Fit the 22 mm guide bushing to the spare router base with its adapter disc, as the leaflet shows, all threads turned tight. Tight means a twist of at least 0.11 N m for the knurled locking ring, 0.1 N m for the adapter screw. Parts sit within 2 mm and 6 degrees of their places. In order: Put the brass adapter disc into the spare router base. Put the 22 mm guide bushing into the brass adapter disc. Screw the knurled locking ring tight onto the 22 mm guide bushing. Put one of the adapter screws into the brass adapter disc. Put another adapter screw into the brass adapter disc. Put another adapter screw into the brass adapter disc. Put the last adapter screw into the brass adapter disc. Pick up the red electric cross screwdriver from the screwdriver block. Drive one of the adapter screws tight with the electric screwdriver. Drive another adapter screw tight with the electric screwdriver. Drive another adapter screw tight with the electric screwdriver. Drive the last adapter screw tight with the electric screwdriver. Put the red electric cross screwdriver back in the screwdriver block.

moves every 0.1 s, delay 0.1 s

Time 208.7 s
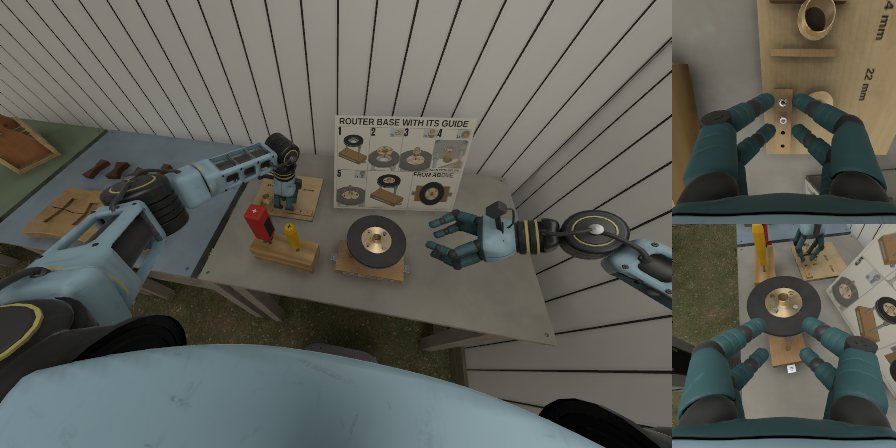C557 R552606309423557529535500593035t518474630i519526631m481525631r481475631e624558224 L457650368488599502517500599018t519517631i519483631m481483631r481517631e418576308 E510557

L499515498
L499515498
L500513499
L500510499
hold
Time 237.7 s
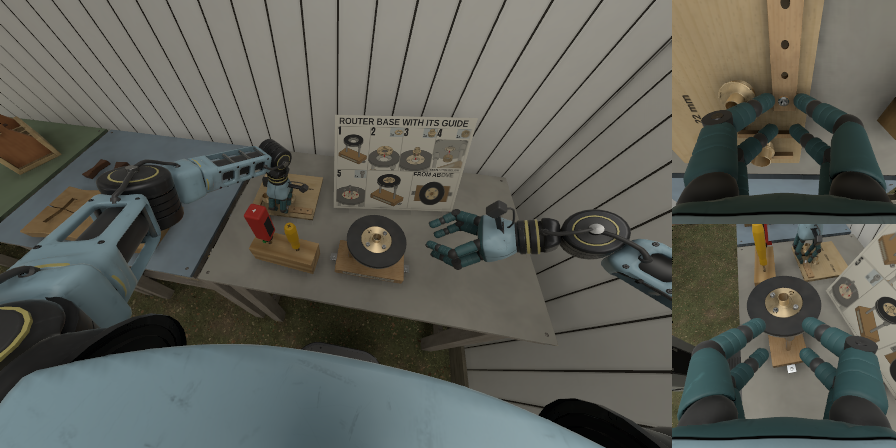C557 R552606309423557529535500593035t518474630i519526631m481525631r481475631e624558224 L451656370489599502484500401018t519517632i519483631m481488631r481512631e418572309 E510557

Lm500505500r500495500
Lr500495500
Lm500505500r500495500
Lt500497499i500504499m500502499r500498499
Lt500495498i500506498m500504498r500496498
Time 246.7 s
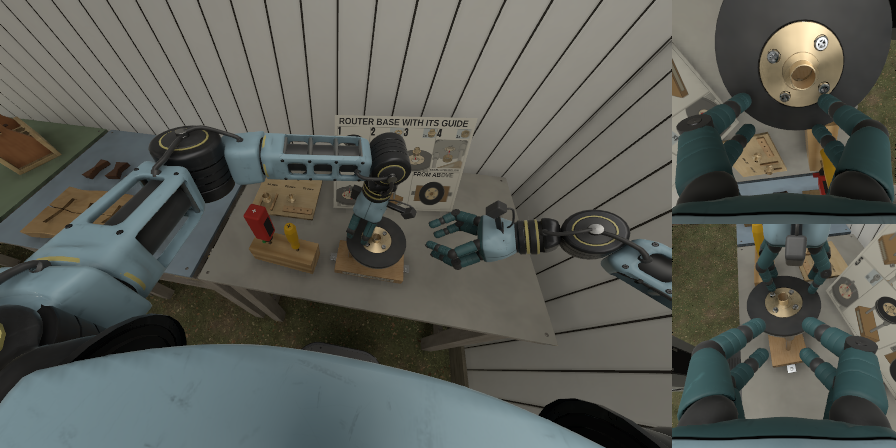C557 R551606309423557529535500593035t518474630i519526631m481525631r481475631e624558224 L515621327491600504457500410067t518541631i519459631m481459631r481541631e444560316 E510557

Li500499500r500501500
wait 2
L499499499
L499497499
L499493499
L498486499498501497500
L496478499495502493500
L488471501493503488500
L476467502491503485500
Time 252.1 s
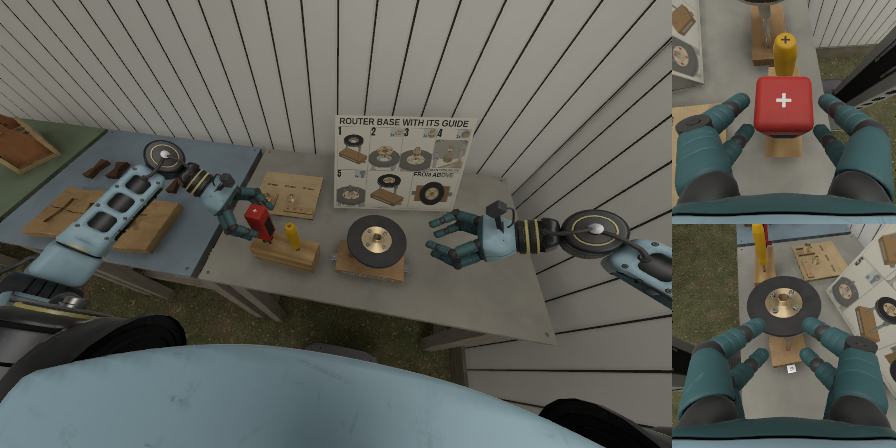C557 R552606309423557529535500593035t518474630i519526631m481525631r481475631e624558224 L449618329569570480473499404067t518541631i519459631m481459631r481541631e385586268 E510557

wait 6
Lt500488500i500512500m500512500r500488500
hold
Lt500488500i500512500m500512500r500488500
Lt500488500i500512500m500512500r500488500
Lt500488500i500512500m500512500r500488500
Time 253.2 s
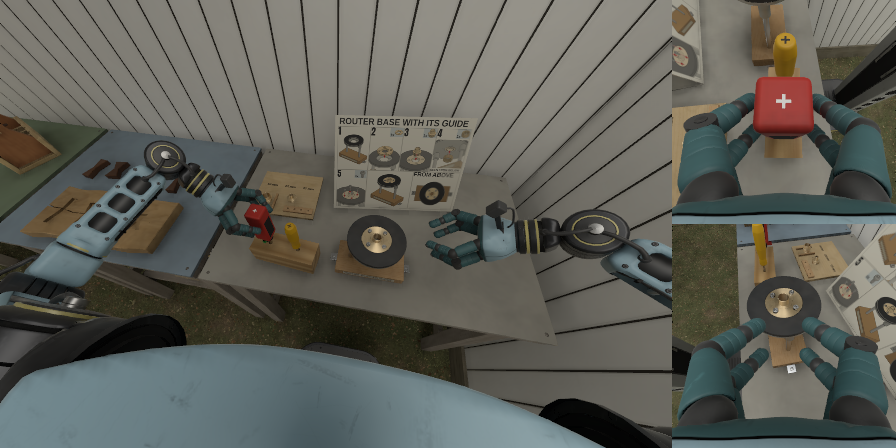C557 R552606309423557529535500593035t518474630i519526631m481525631r481475631e624558224 L449618329569570480473499404043t518529631i519470631m481470631r481530631e385586268 E510557

Lt500497500m500505500
Lt500487495i500521493m500521493r500480493
L500500500t500474488i500540479m500540480r500462480
Lt500464480i500551465m500551466r500451466
Lt500465481i500550466m500550467r500452467
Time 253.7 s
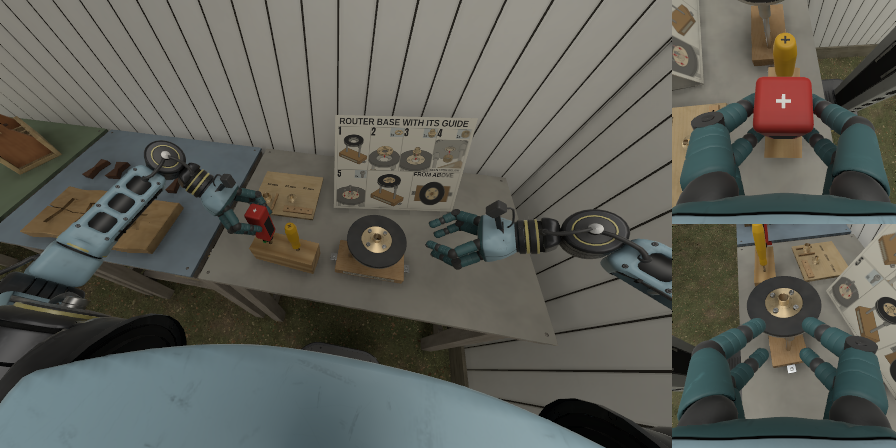C557 R552606309423557529535500593035t518474630i519526631m481525631r481475631e624558224 L449618329569570480473499404035t518525631i519474631m481474631r481525631e385586268 E510557

L499498499t500466483r500452468
L500495498i500550467
L500488498
L500478498
L500467499
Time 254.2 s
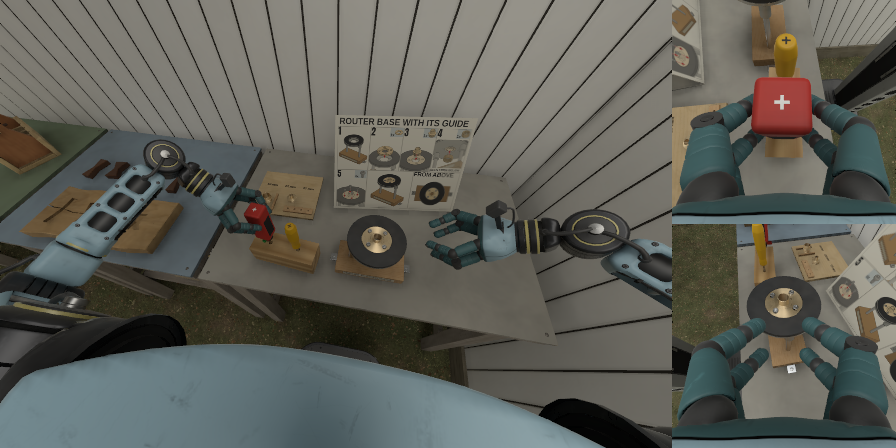C557 R552606309423557529535500593035t518474630i519526631m481525631r481475631e624558224 L449616329569570480473499404035t518524630i519474632m481474631r481524631e384585268 E510557

L500457499
L500452499
L500450499
L500458499
L500472499
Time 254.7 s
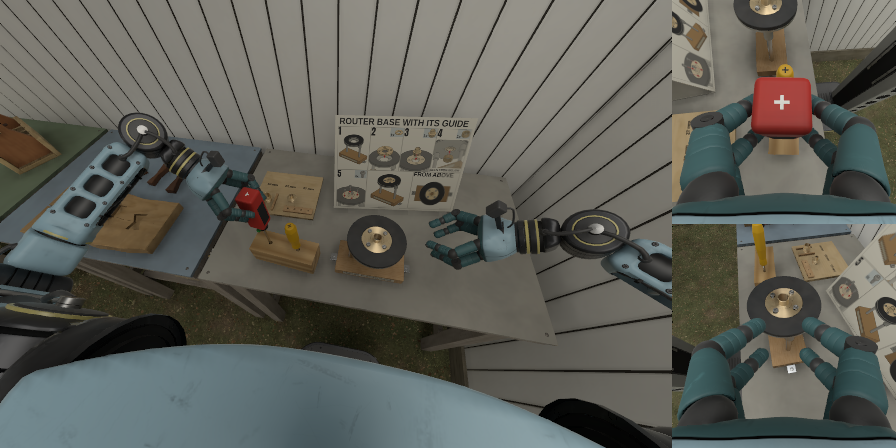C557 R552606309423557529535500593035t518474630i519526631m481525631r481475631e624558224 L449600329568570481473500404035t518524630i519474632m481474631r481525631e383580271 E510557

hold
L500495498500500500500
hold
hold
hold
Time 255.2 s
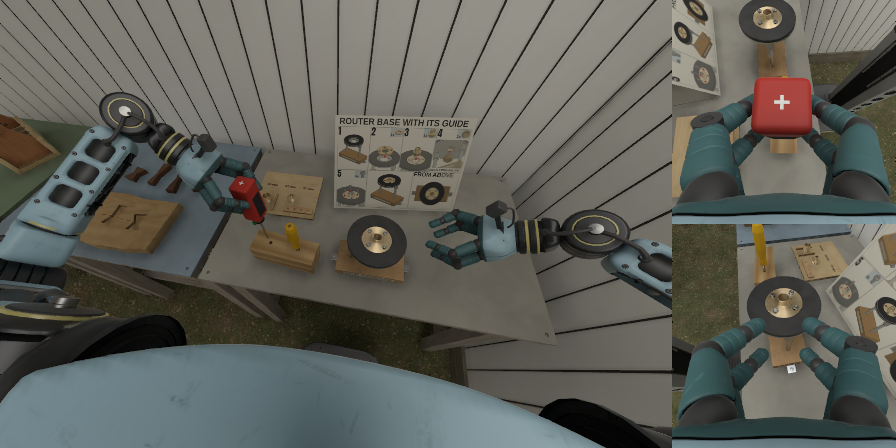C557 R552606309423557529535500593035t518474630i519526631m481525631r481475631e624558224 L449595329568570480473499404035t518524630i519474632m481474631r481524631e382579272 E510557

L504490504500496500500
L508480509500493500500
L515467517500491500500
L521459521501490499500
L532455523501489499500
L542456521501489499500
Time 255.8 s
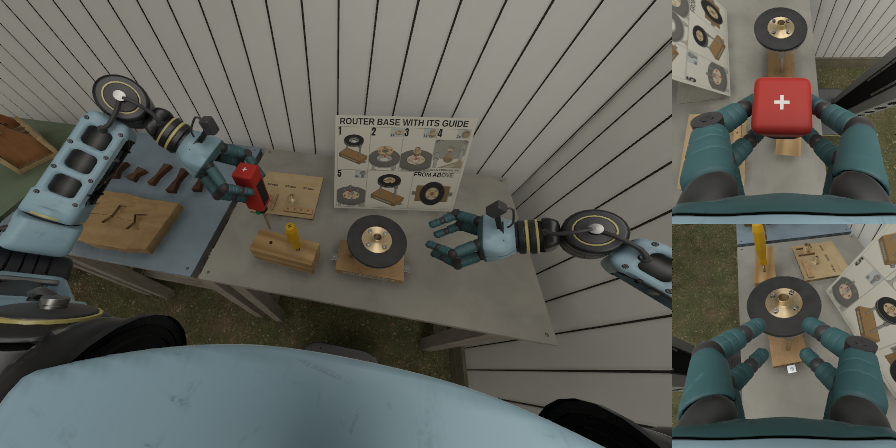C557 R552606309423557529536500593035t518474630i519526631m481525631r481475631e624558224 L454586334570570487482499402035t518524630i519474632m481474631r481524631e386578280 E510557

L554465514501489499500
L563475506501489499500
L569486498501489499500
L571492493501489499500
L572496487501489499500
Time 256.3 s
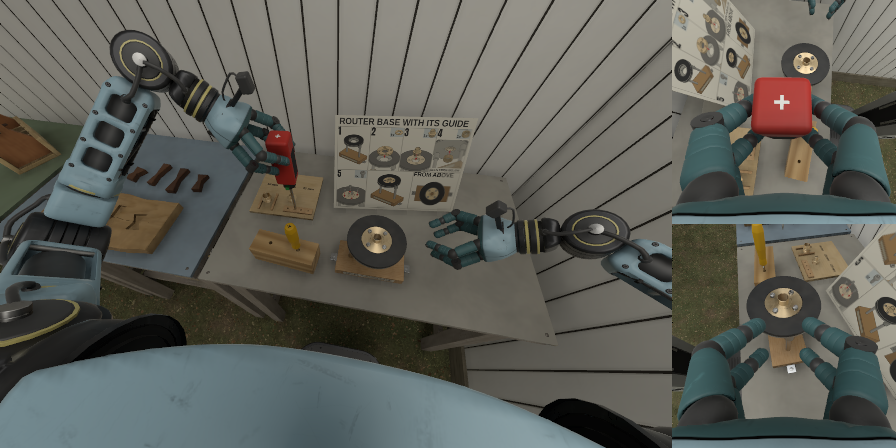C557 R552606309423557529535500593035t518474630i519526631m481525631r481475631e624558224 L476575339571571498497500400035t518524630i519474632m481474631r481524631e396578292 E510557

L571498482501489499500e535510523
L570499477500490498500
L568499473500490498500
L567499470501490498500t500467484i500550466m500550466
L565500468501489499500
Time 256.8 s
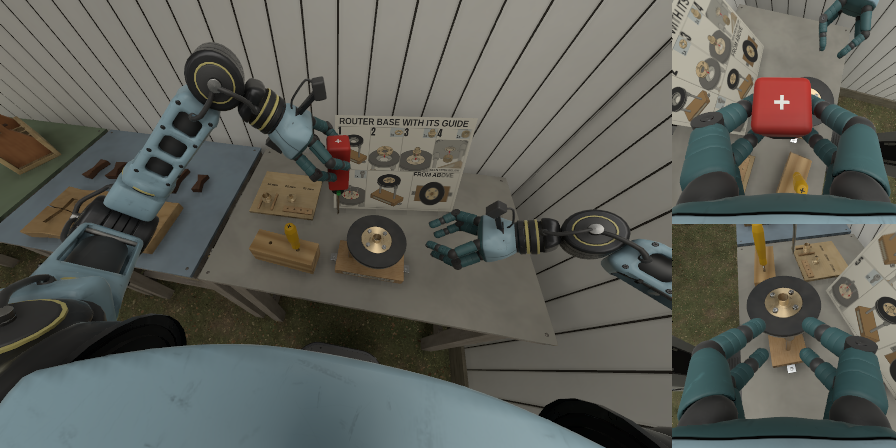C557 R552606309423557529535500593035t518474630i519526631m481525631r481475631e624558224 L503575333571570508511500401035t518524630i519474632m481474631r481524631e410581301 E510557

L560502471501489499500
L553504475501490499500e544505513
L542507483500493499500
L532508489500496499500
L519507494
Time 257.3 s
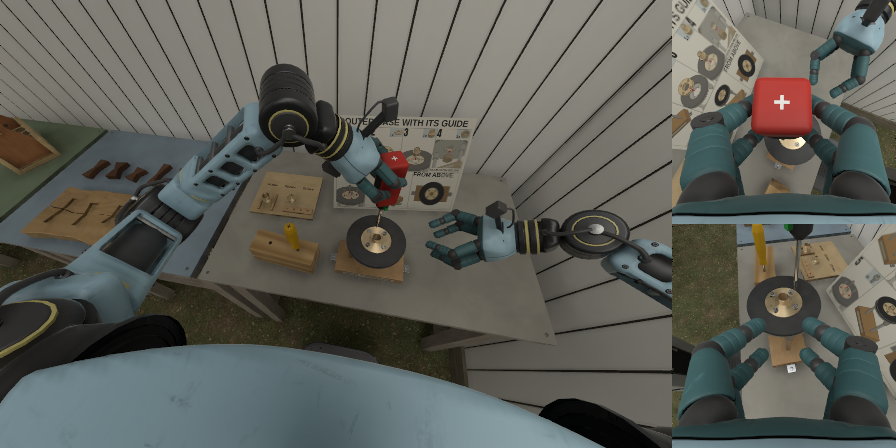C557 R551606309423557529535500593035t518474630i519526631m481525631r481475631e624558224 L524577324569570518524501403035t518524630i519474631m481474631r481524631e425583307 E510557

hold
hold
hold
hold
hold
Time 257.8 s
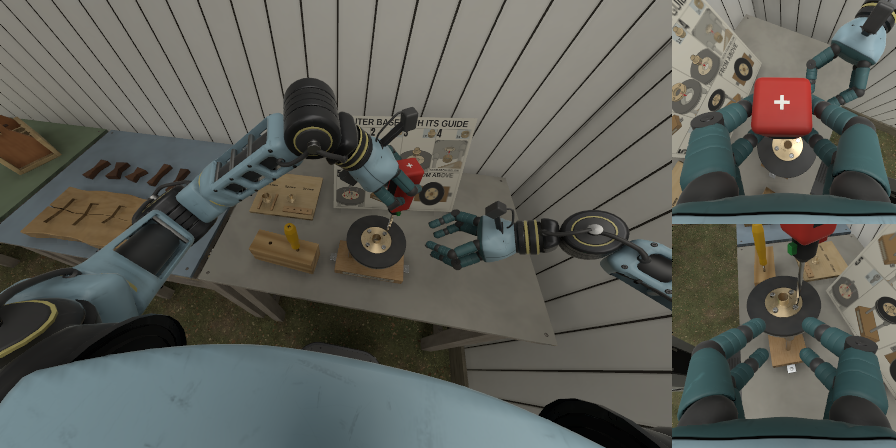C557 R551606309423557529535500594035t518474630i519526631m481525631r481475631e624558224 L528579323569570518525501403035t518524630i519474631m481474631r481524631e427583307 E510557

L498501499
L497503499501500501500
L497505499
L497506499
L498506499
L498506498
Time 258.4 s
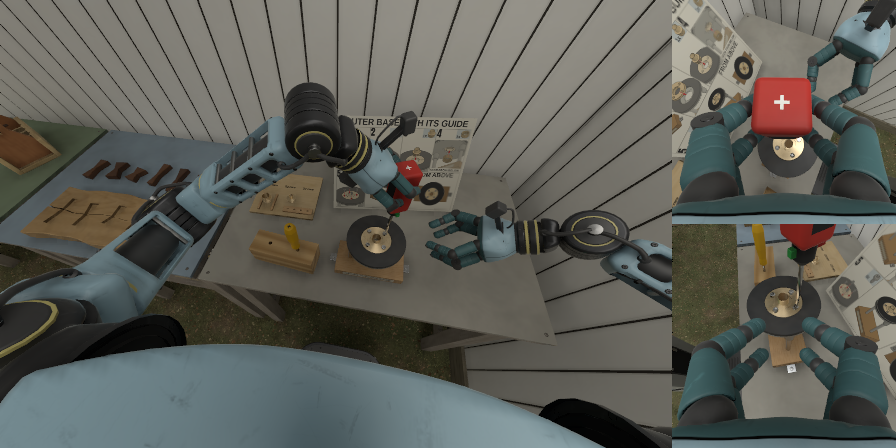C557 R551606309423557529535500593035t518474630i519526631m481525631r481475631e624558224 L528581323569570519525502403035t518524630i519474631m481474631r481525631e426584306 E510557

L498505499
hold
hold
Lt500468485
L499504500
